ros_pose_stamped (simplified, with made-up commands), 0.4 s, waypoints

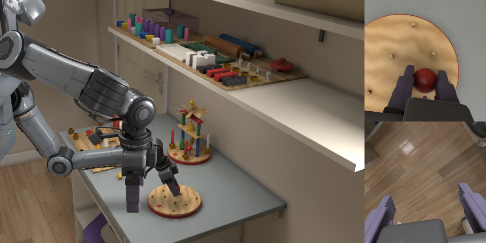R 540 -374 503, 0 0 -100, 0 -100 0, 94. L 643 272 89, 43 2 -90, 5 -100 0, 33. Base. Camera 617 -1176 1043, 3 91 -41, 100 -1 4
right_pose: {position: {x: 0.5404, y: -0.3742, z: 0.5029}, orientation: {x: 1.000, y: 0.000, z: 0.000, w: 0.000}}
right_gripper: {position: 0.0940}
left_pose: {position: {x: 0.6426, y: 0.2716, z: 0.0889}, orientation: {x: -0.975, y: -0.023, z: -0.221, w: 0.005}}
left_gripper: {position: 0.0328}
base: {forward: 0.0000, left: 0.0000, turn_left: 0.000}

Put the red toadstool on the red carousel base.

right_pose: {position: {x: 0.5404, y: -0.3742, z: 0.5030}, orientation: {x: 1.000, y: 0.000, z: 0.000, w: 0.000}}
left_pose: {position: {x: 0.6402, y: 0.2708, z: 0.0719}, orientation: {x: -0.974, y: -0.022, z: -0.227, w: 0.008}}
left_gripper: {position: 0.0294}
base: {forward: 0.0003, left: -0.0001, turn_left: 0.000}
